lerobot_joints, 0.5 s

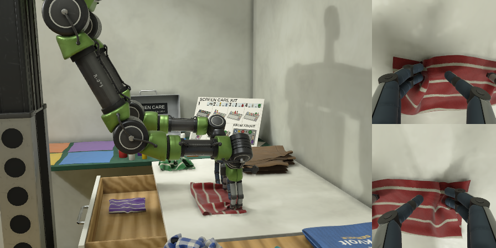R joints -3 19 67 49 -84 88, 582 -88 825, 2 16 -99, 0 -99 -16, 42, tips 0 -30 146, 12 29 147, -12 29 147. L joints -4 20 66 49 -83 89, 586 81 826, 2 -15 -99, 0 -99 15, 41, tips 0 30 145, 12 -29 146, -12 -29 147. Torso joints 699. Base. Camera 246 -1391 1326, 13 98 -17, 99 -14 -2
{"right_j1.pos": -3.3, "right_j2.pos": 18.8, "right_j3.pos": 67.1, "right_j4.pos": 49.2, "right_j5.pos": -83.8, "right_j6.pos": 88.0, "right_grip.pos": 33, "right_thumb_x.pos": 0.0, "right_thumb_y.pos": -29.7, "right_thumb_z.pos": 145.6, "right_index_x.pos": 11.5, "right_index_y.pos": 29.0, "right_index_z.pos": 146.5, "right_middle_x.pos": -11.5, "right_middle_y.pos": 29.3, "right_middle_z.pos": 146.6, "left_j1.pos": -4.1, "left_j2.pos": 19.7, "left_j3.pos": 66.0, "left_j4.pos": 49.0, "left_j5.pos": -83.4, "left_j6.pos": 88.7, "left_grip.pos": 33, "left_thumb_x.pos": 0.0, "left_thumb_y.pos": 29.5, "left_thumb_z.pos": 145.1, "left_index_x.pos": 11.5, "left_index_y.pos": -28.6, "left_index_z.pos": 146.4, "left_middle_x.pos": -11.5, "left_middle_y.pos": -28.8, "left_middle_z.pos": 146.8, "t1.pos": 698.5, "forward.pos": 0.0, "left.pos": 0.0, "turn_left.pos": 0.0}

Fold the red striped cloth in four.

{"right_j1.pos": -3.1, "right_j2.pos": 22.0, "right_j3.pos": 61.6, "right_j4.pos": 49.3, "right_j5.pos": -85.2, "right_j6.pos": 89.4, "right_grip.pos": 33, "right_thumb_x.pos": 0.0, "right_thumb_y.pos": -29.4, "right_thumb_z.pos": 145.6, "right_index_x.pos": 11.5, "right_index_y.pos": 29.7, "right_index_z.pos": 146.2, "right_middle_x.pos": -11.5, "right_middle_y.pos": 30.1, "right_middle_z.pos": 146.3, "left_j1.pos": -3.7, "left_j2.pos": 22.8, "left_j3.pos": 60.9, "left_j4.pos": 49.6, "left_j5.pos": -85.1, "left_j6.pos": 89.3, "left_grip.pos": 33, "left_thumb_x.pos": 0.0, "left_thumb_y.pos": 29.3, "left_thumb_z.pos": 145.1, "left_index_x.pos": 11.5, "left_index_y.pos": -28.5, "left_index_z.pos": 146.5, "left_middle_x.pos": -11.5, "left_middle_y.pos": -29.2, "left_middle_z.pos": 146.8, "t1.pos": 698.5, "forward.pos": 0.0, "left.pos": -0.2, "turn_left.pos": 0.0}
